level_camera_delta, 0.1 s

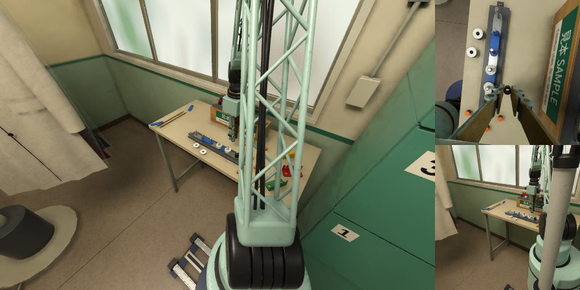R 89 576 702, 0 100 1, 62 -1 78, 20. Base. Camera 665, 0 68 74, 100 0 0

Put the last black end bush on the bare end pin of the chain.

R457481518499500500489 B500500500
